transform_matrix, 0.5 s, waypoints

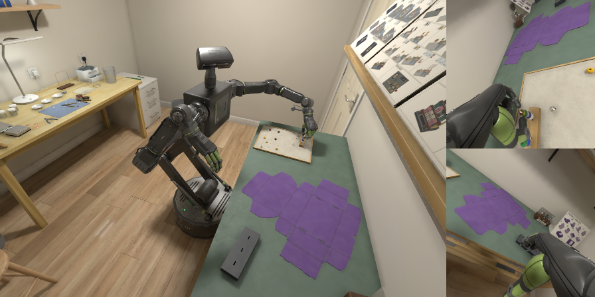R 256 -441 251, 0 0 -100, 100 0 0, 96, tips 15 -12 123, 21 106 124, 4 106 125, -13 107 122, -28 104 102. L 581 276 74, 0 1 -100, -63 78 0, 11, tips 18 -28 107, 18 -64 108, 6 -44 66, -10 -41 59, -22 -41 54. Base. Camera 588 -1036 835, -32 73 -60, 89 45 6
right matrix: 0.000 1.000 -0.002 0.256 1.000 0.000 0.002 -0.441 0.002 -0.002 -1.000 0.251; gripper: 0.096; thumb: 0.015 -0.012 0.123; index: 0.021 0.106 0.124; middle: 0.004 0.106 0.125; ring: -0.013 0.107 0.122; little: -0.028 0.104 0.102
left matrix: -0.777 -0.630 0.002 0.581 -0.630 0.777 0.005 0.276 -0.005 0.003 -1.000 0.074; gripper: 0.011; thumb: 0.018 -0.028 0.107; index: 0.018 -0.064 0.108; middle: 0.006 -0.044 0.066; ring: -0.010 -0.041 0.059; little: -0.022 -0.041 0.054
base: 0.000 0.000 0.000

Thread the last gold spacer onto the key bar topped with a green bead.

right matrix: 0.000 1.000 -0.001 0.256 1.000 0.000 0.001 -0.440 0.001 -0.001 -1.000 0.251
left matrix: -0.785 -0.620 0.001 0.573 -0.620 0.785 0.005 0.273 -0.004 0.003 -1.000 0.091; thumb: 0.018 -0.027 0.106; index: 0.018 -0.066 0.108; middle: 0.006 -0.044 0.073; ring: -0.010 -0.039 0.065; little: -0.022 -0.041 0.058
